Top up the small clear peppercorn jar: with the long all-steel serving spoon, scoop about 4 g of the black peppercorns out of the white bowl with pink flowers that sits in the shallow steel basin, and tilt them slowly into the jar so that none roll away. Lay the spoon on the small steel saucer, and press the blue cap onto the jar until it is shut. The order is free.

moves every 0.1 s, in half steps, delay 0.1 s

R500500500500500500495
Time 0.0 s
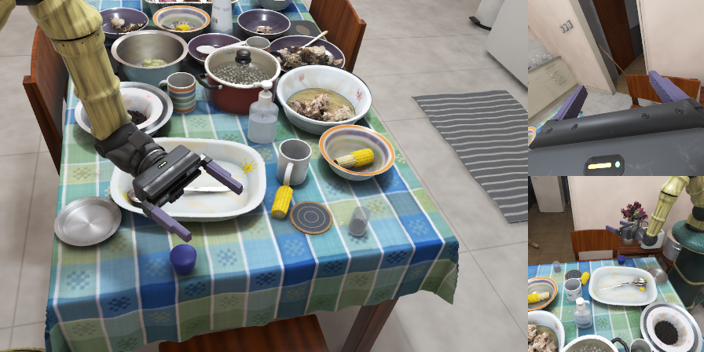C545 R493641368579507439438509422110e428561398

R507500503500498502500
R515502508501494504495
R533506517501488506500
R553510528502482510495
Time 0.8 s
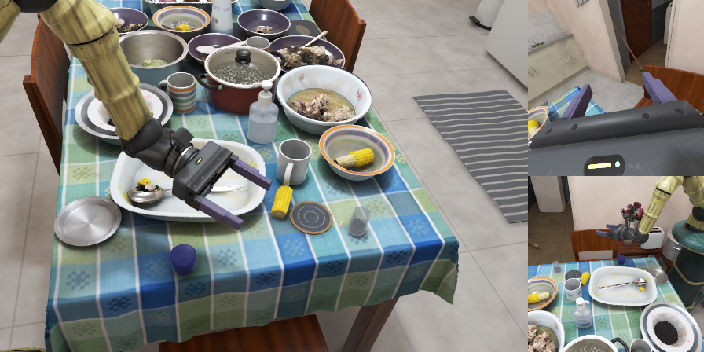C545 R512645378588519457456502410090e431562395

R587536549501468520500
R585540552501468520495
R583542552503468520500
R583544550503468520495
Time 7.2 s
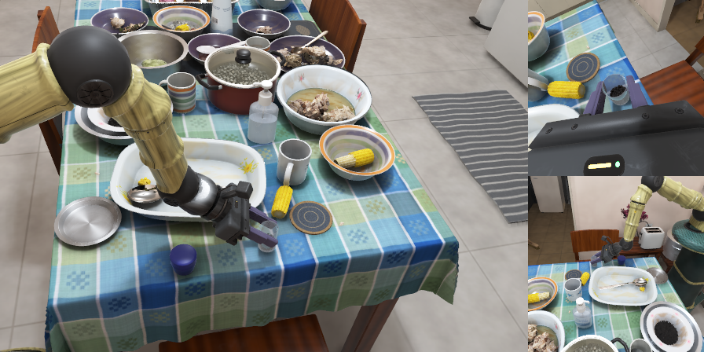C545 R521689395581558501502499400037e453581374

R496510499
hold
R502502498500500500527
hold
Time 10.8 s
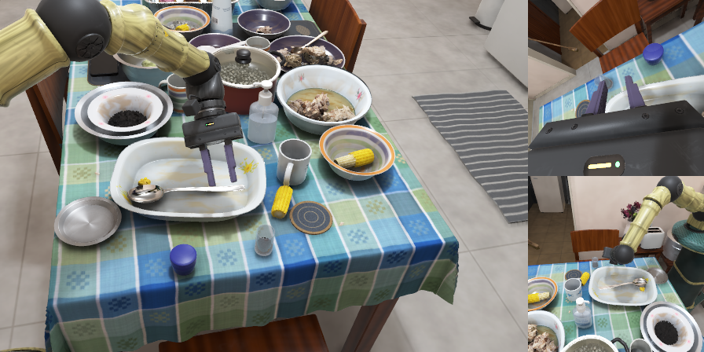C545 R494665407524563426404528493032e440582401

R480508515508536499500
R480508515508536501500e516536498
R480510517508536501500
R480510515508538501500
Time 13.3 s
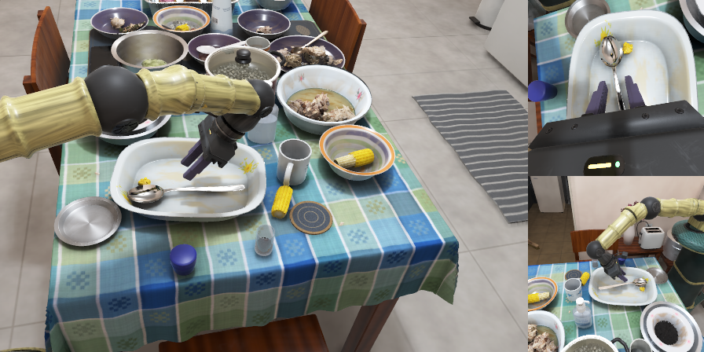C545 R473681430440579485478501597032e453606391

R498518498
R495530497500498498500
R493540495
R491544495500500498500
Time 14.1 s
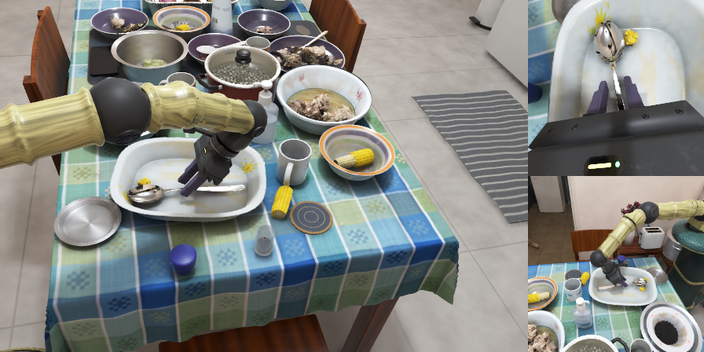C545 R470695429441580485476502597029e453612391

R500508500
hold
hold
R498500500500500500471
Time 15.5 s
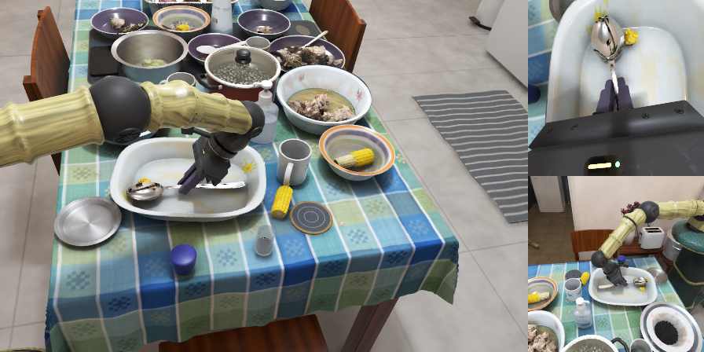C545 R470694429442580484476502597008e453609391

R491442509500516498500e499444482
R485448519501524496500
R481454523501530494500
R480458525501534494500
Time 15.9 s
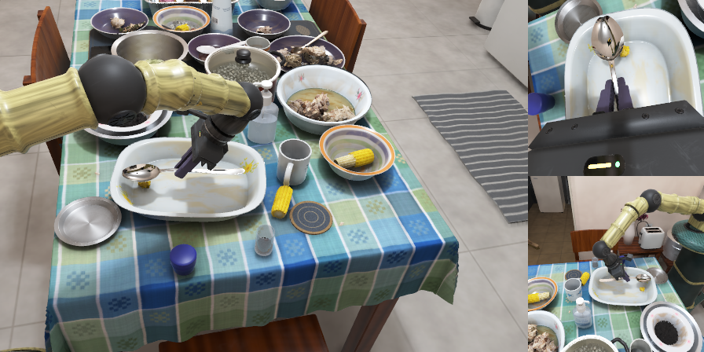C545 R468683431443582491488502599008e453597387

R478462528501536492500
R474466530498534488500
R473470533498532484500
R471474535495530483500
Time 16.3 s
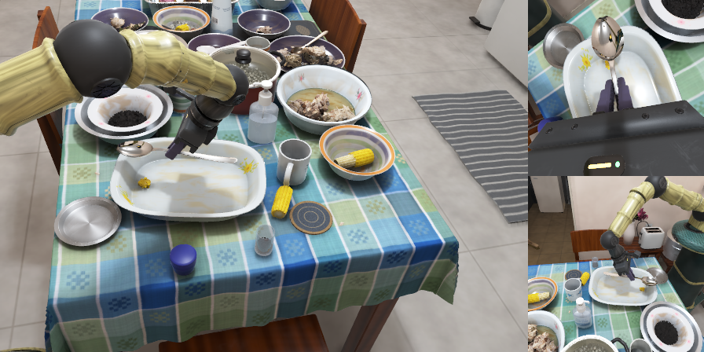C545 R463675437450586506514502599008e450582383

R469476535493528481500
R467476537493528479500
R469478537492528477500
R469478537490528477500
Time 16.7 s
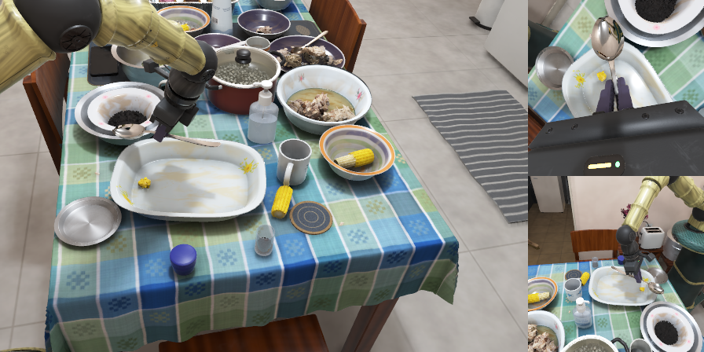C545 R456669445465593512536502593008e440568387

R467478537489528479500
R467478537487528480500
R469480537487528480500
R471482535485528480500
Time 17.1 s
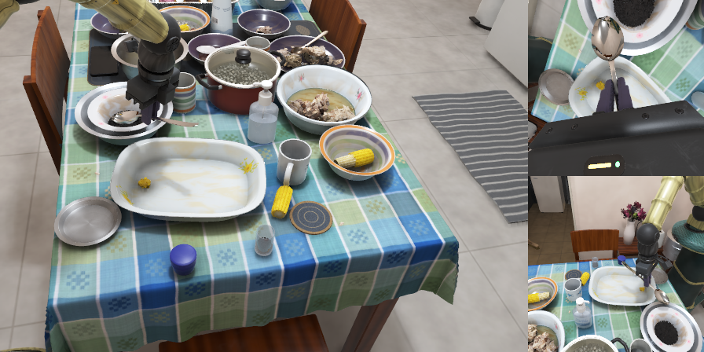C545 R450665454484598510556501583008e426558397

R473484533483528482500
R476488528483528482500
R480494525483526482500
R479498523481528485500
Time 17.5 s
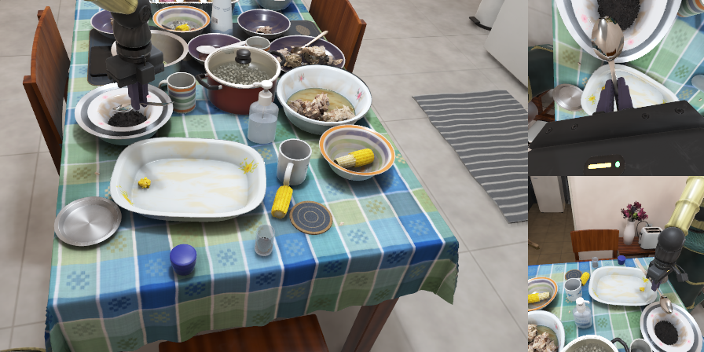C545 R444661461500600500573500568008e411556408

R481500521480528487500
R484500517482524489500
R486500514486520490500
R489500510489516492500
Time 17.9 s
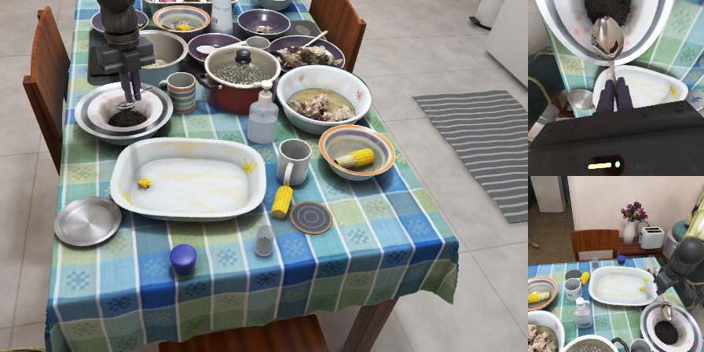C545 R440661466509599485585500552008e401560418

R495500507493510495500
R498500502
hold
R500498500500500500500
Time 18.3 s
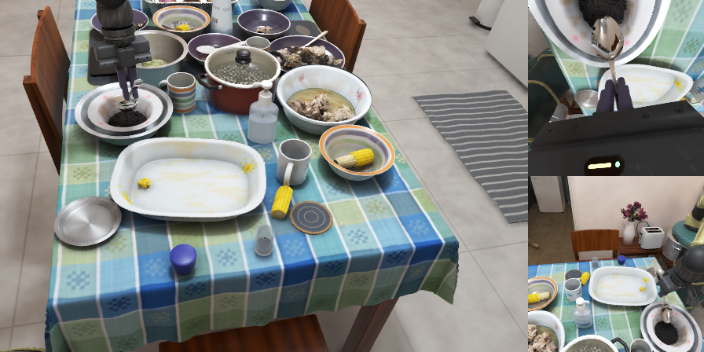C545 R439661468511597479589499545008e398563422

hold
R498502500
R498512502498498498500
R499526504495498495500
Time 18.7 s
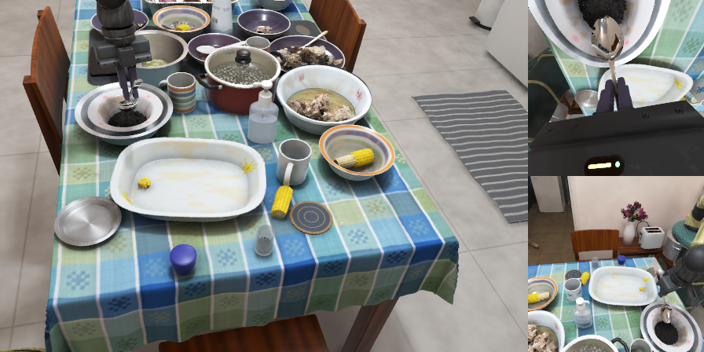C545 R439661468511597479589499545008e398563422

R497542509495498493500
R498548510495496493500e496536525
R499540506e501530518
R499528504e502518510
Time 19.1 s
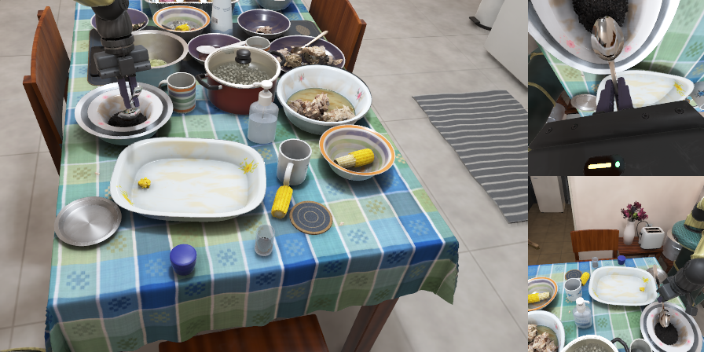C545 R439669469516596475588497547008e397570427

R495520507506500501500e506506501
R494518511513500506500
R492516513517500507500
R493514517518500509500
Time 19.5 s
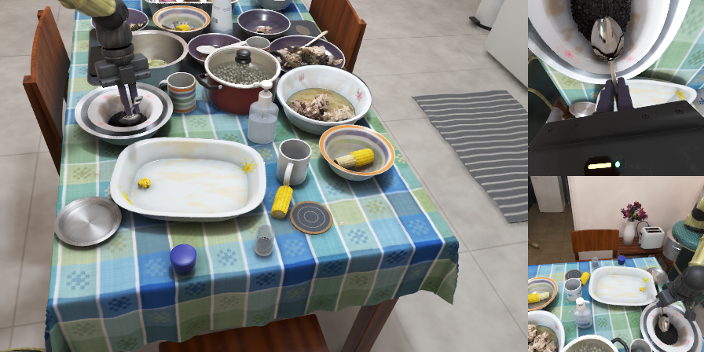C545 R438675471515597480588496547008e399572428

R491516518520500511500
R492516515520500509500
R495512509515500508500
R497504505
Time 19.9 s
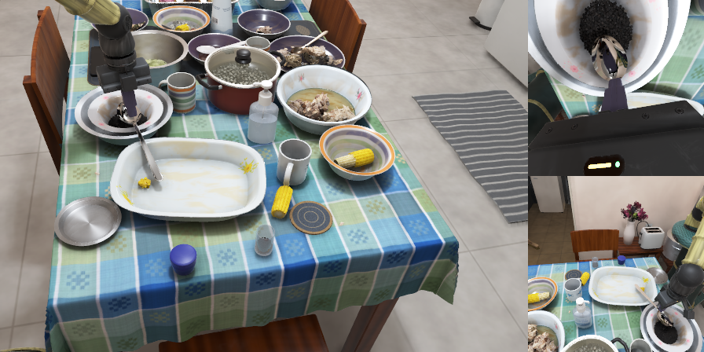C545 R436679475508599493588496547000e403571425

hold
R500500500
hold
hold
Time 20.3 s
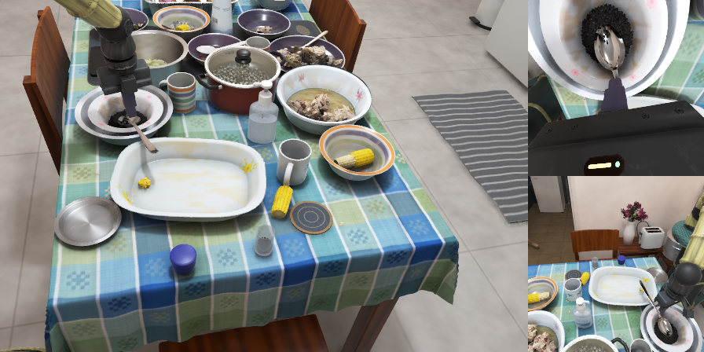C545 R436679475506600497588496547000e404570424

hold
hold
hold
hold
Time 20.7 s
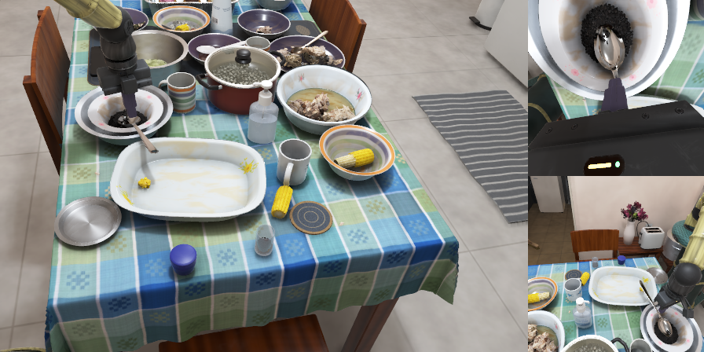C545 R436680475506600497588496547000e404571424

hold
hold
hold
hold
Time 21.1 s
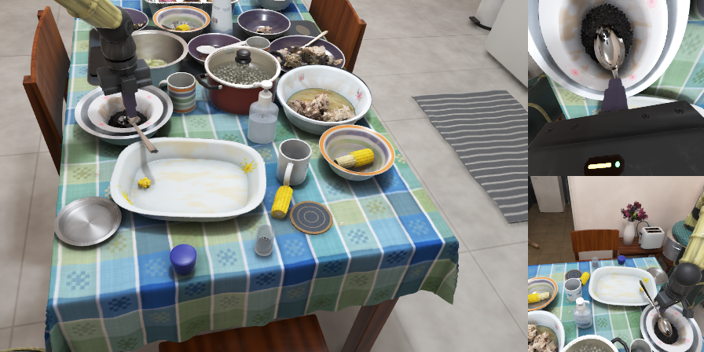C545 R436680475506600497588496547000e404571424

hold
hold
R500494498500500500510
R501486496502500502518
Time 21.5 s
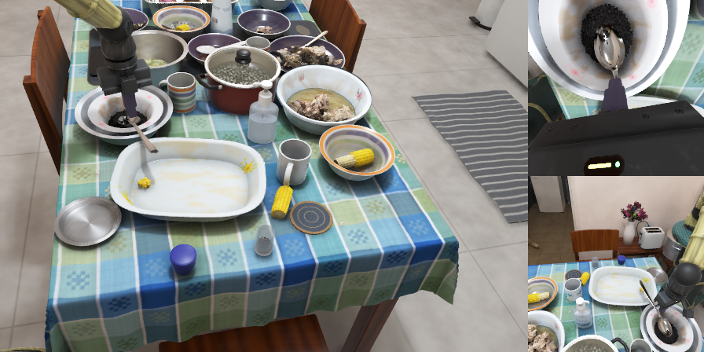C545 R436680475506600497588496547000e404571424

R508480487507500505500
R514474474513500508514
R522472458520500513500
R527470449525500516500
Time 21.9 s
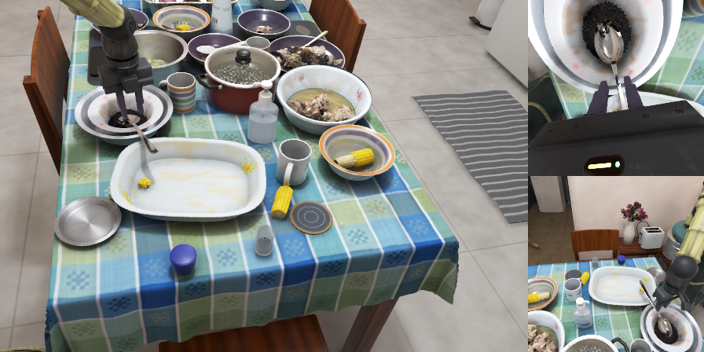C545 R437676472503600502588496547032e408566419

R528474447527500518500
R523478454525500516500
R517484467518500511500
R511488480511500506500
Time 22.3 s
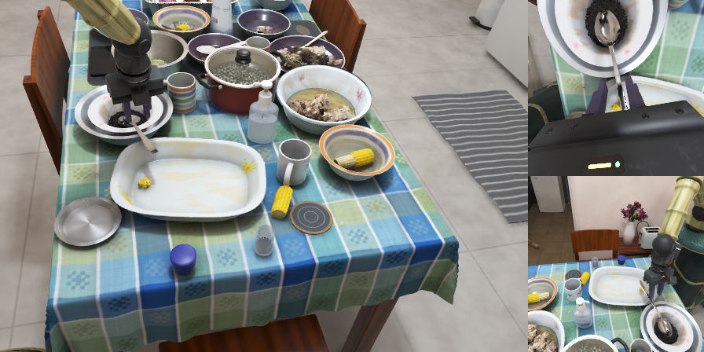C545 R443671461491597521589498546032e422558401

R505496491505500503500
hold
hold
hold
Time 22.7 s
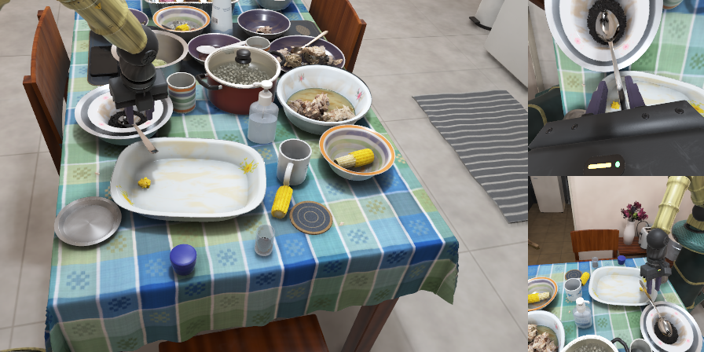C545 R444669458488596525589499546032e425557396

hold
hold
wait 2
R500500498
R500508500
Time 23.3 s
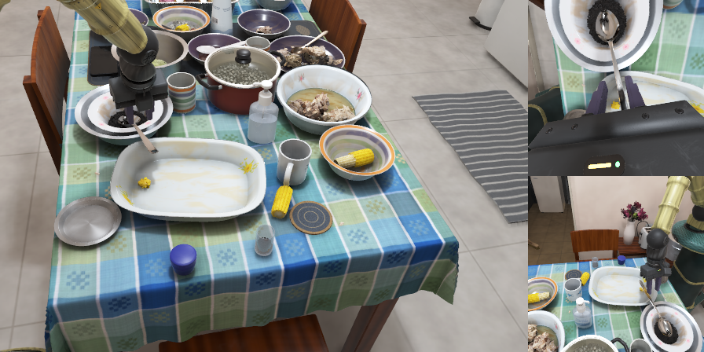C545 R444669458488596525589499546032e425557396

R500516502500498500497
R498530502
R499542504
R499548504498498500500
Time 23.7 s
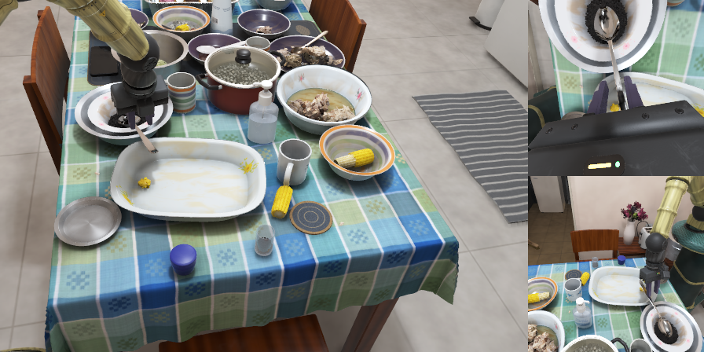C545 R444674459488596525588499547029e427559397

R499546504
R498536502
R498526500
R500514502
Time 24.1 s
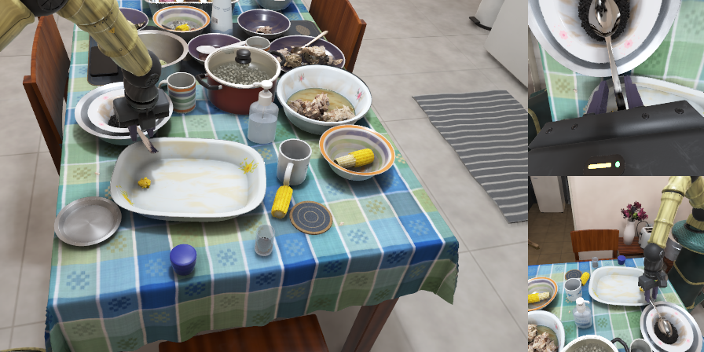C545 R444684460487596524588500548029e430566401

R500508502
R500504500
hold
hold
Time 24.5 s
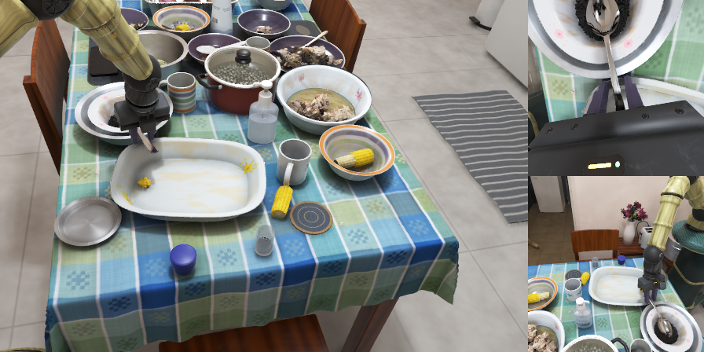C545 R444685460487596524588499548029e430568402

R498498500500500500471
hold
hold
hold
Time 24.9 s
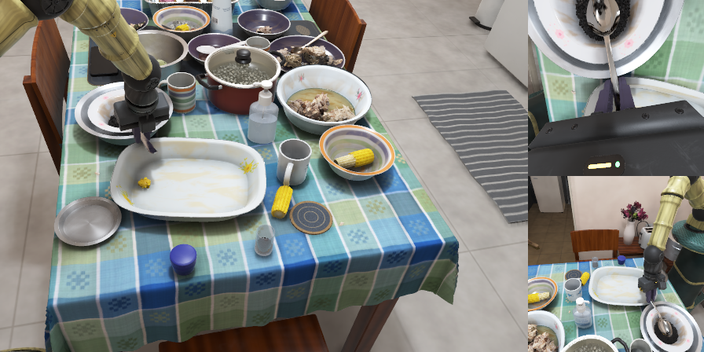C545 R443685460487596524588500548012e430568402

hold
hold
R500494500
R500488500
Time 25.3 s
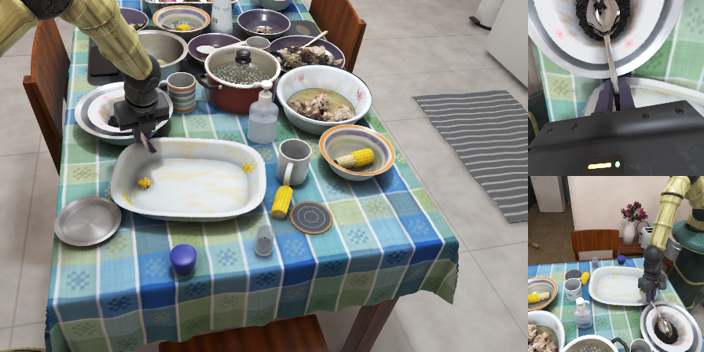C545 R443685460487596524588500548012e430568402

R500476498498500498500
R500466498495500497500
R498454500489500494500
R498446500482502491500e448464518
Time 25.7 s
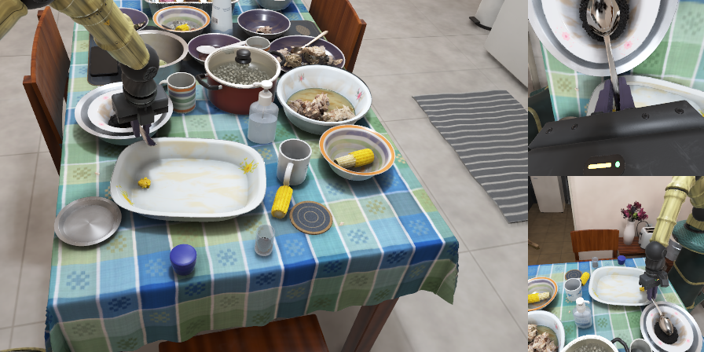C545 R444679460489597521588499548012e427564402

R498442500476502488500
R500440498471502484500
R496440499469502483500
R496442501469502483500
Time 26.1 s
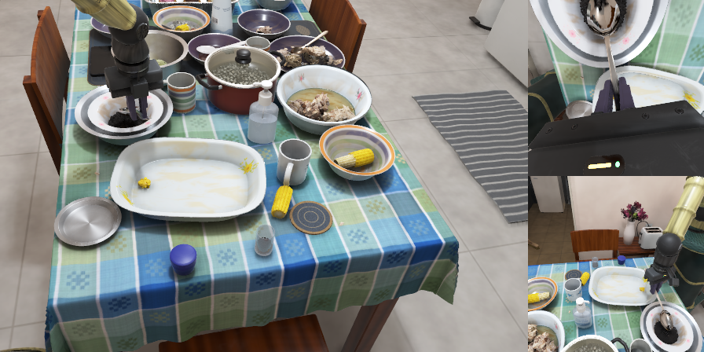C545 R443667460500600503589499546012e414557408

R498448500471502484500
R498458500476502488500
R498470500482502491500
R500482500489500494500
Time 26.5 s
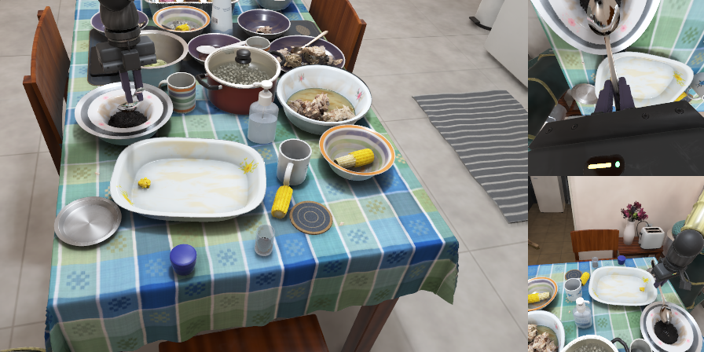C545 R443656460510598483589499545012e402556414

R500492500
R500496500
hold
hold
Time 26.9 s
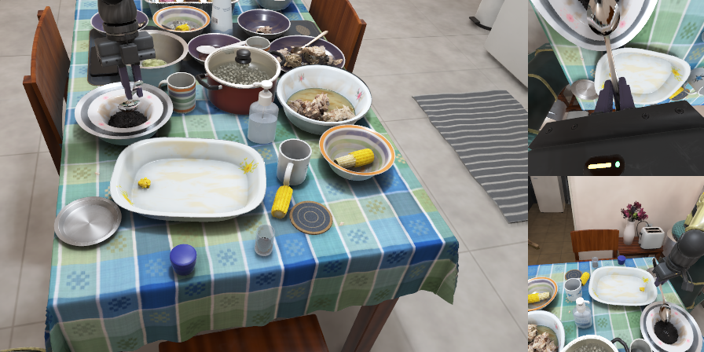C545 R443654460512597480589498545012e400556416

hold
hold
R498514502498500498500
R497530507495498497500
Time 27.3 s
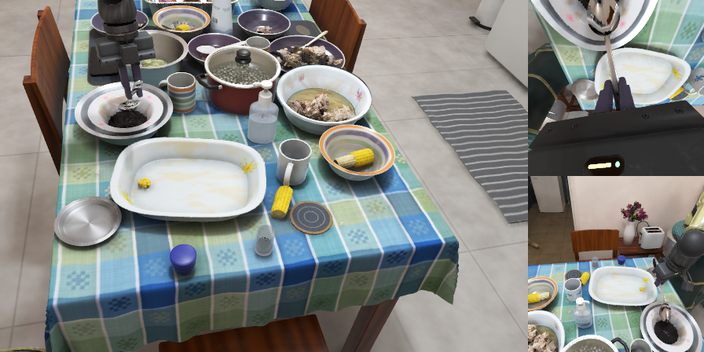C545 R443655460512597479589498545012e400556416

R493542509493498495500
R495546509493498493500
R497538507497498496500
R497528505502498500500
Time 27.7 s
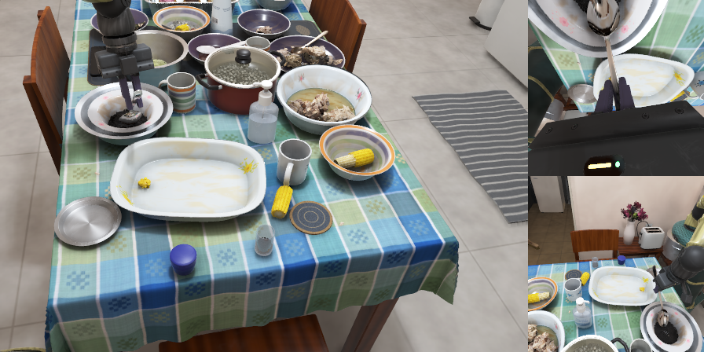C545 R442664462516595475589497546012e399562421

R497522505509500505500
R495522509515500508500
R494520513517500507500
R492518513517500507500
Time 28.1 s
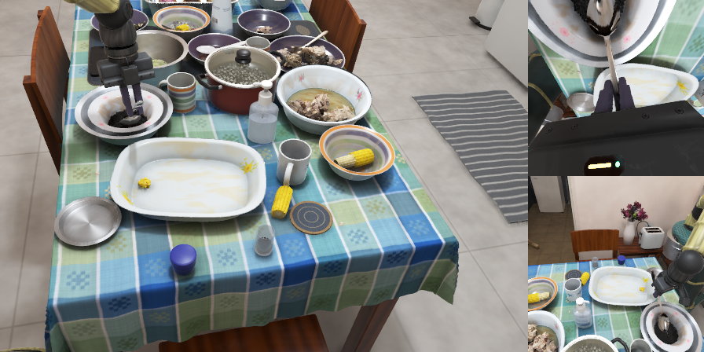C545 R441669463513598482588497547012e401564422

R494520511518500509500
R494522511518500509500
R497522509518500509500
R497520507518500509500
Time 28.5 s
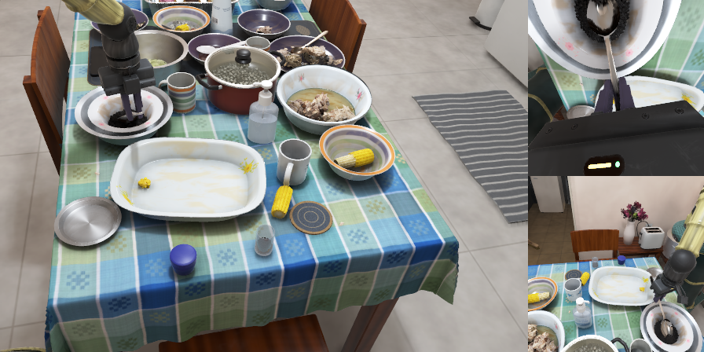C545 R440674466506600496589496546012e405564419

R496520503518500509500
R498520500518500509500
R500516500518500509500
R502514498520500509500
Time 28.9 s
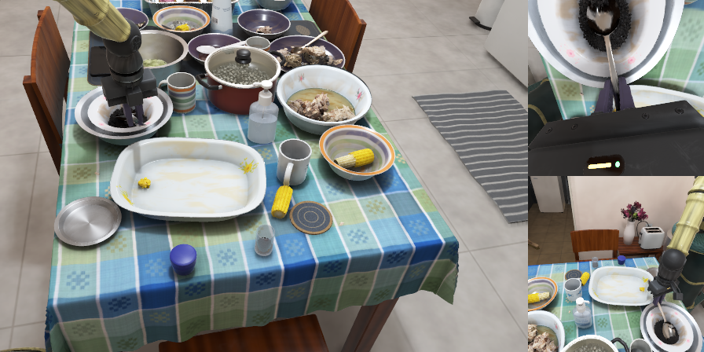C545 R439679467499600509589497546012e413564415

R501514496522500511500
R501512496522500513500
R502510498522500513500
R501508496524500512500
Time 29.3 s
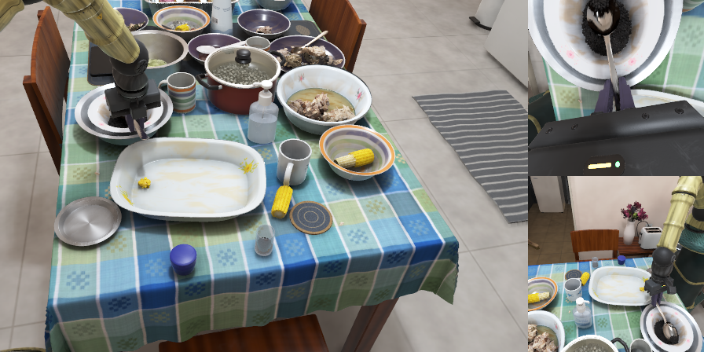C545 R439682466491596525589497546012e423565407

R503500491528500514500
R506490489528500514500
R508484489524500512500
R505486491518500509500
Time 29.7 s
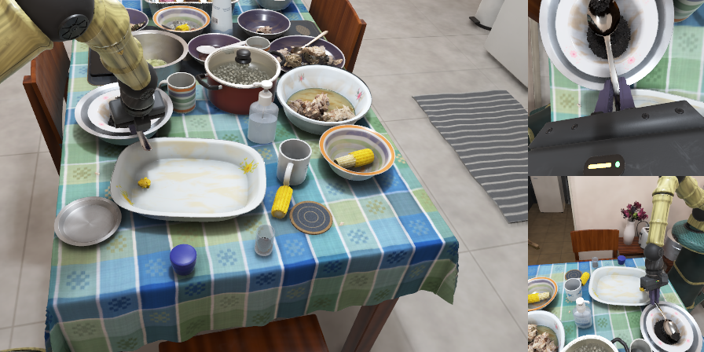C545 R440682464482588543589496545012e438570392

R501492494
R500496498
hold
hold
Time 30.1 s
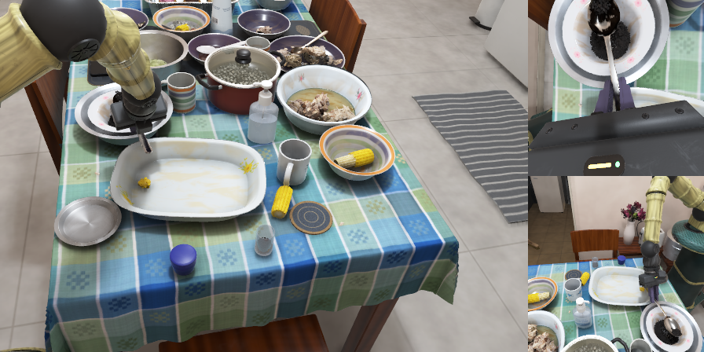C545 R440681463479585548589496545012e444572385

R502500500502500500500
hold
hold
hold
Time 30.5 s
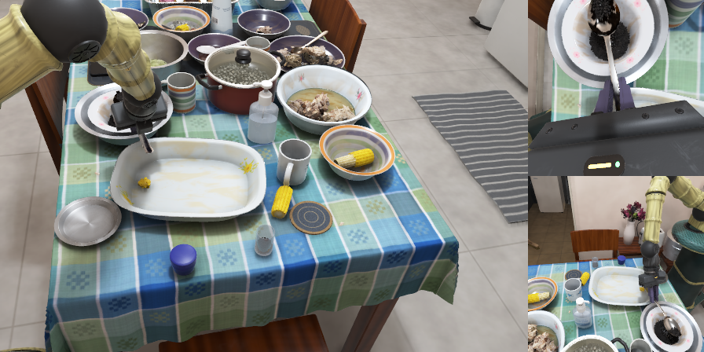C545 R440681463480585548589496545012e444572384

hold
hold
R493494495496504499500
R487488492490510498500
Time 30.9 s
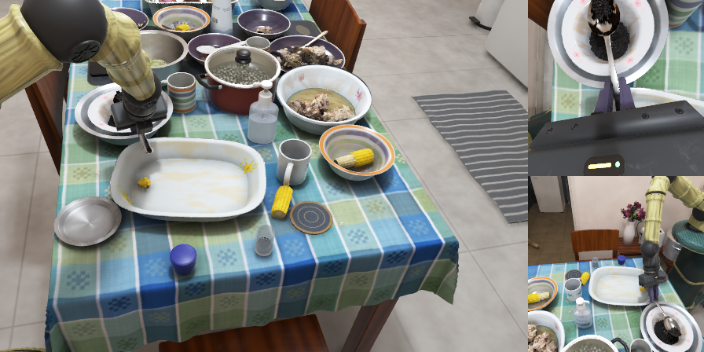C545 R440681463480585548589496545012e444572384

R480482489485518494500
R477478485481522493500
R475476484477524493500
R473476484477524493500
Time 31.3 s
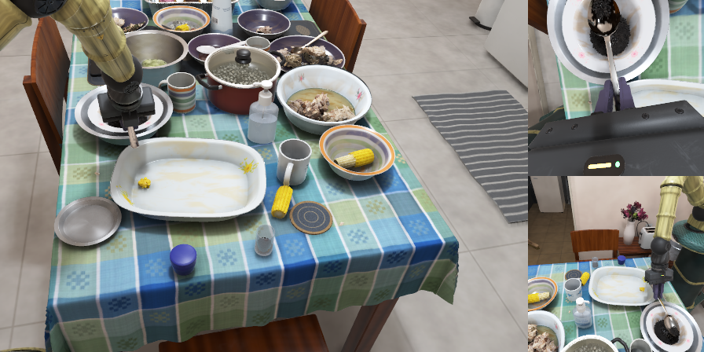C545 R436677460490591539595497532012e433562392

R475476486477524493500
R475476486477524495500e408466545
R476478488477522495500e415474539
R475478486475524498500e419482537
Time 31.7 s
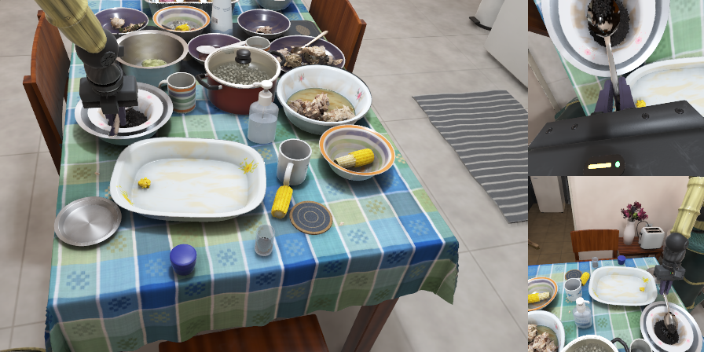C545 R431671457500597524599497514012e412551402

R476478488476524500500e426488534
R476480492476520500500e436498532
R484486502476514500500e451510536
R494492511474508500500e468524539
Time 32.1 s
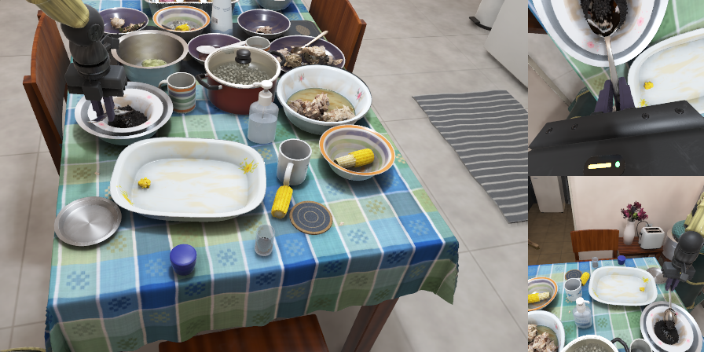C545 R426667455503600506600497498012e396549410

R499496516474502500500e478532542
R501500518476500500500e486538541
R500504516480500499500e493538535
R500510512486500500500
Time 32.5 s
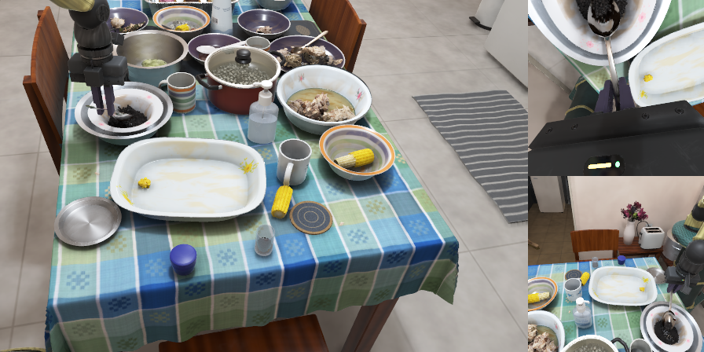C545 R426666459503599486600497496012e391555419

R501514508
R501518506502500502500
R501520508512500500500
R500520512516500500500
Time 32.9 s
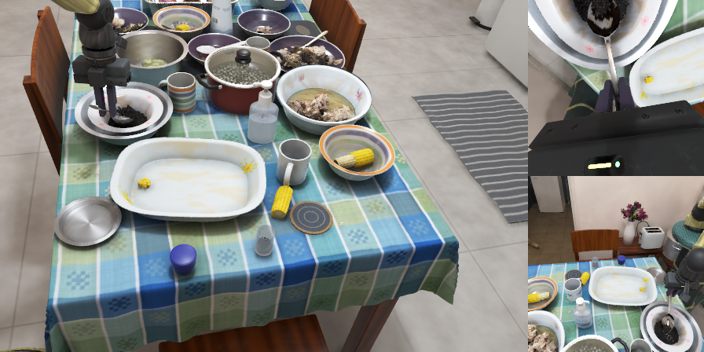C545 R426670461502599483600497496012e391560423

R500520512518500499500
R500520510520500499500
R501520506520500499500
R499520506518500499500
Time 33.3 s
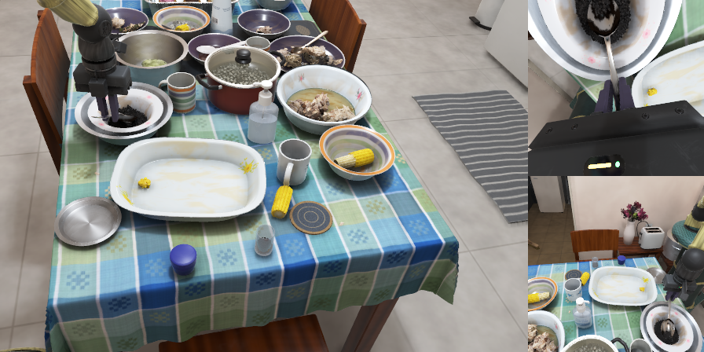C545 R426674463503600498600497496012e393559421

R501520504518500499500
R500518502520500499500
R500516498520500499500
R499514496520500499500
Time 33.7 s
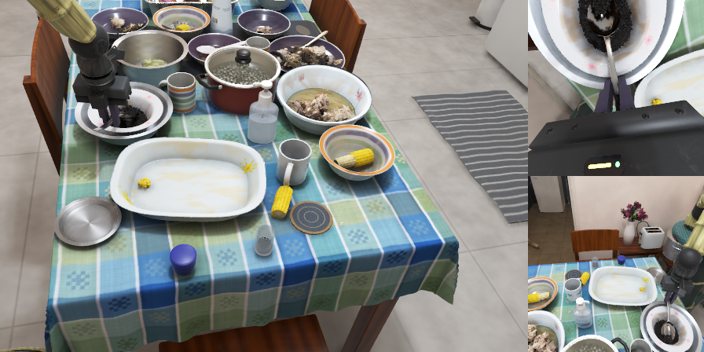C545 R426679464504599513600497496012e398558418

R500512498522500499500
R499510496524500498500
R499510496526500498500
R499508496528500500500
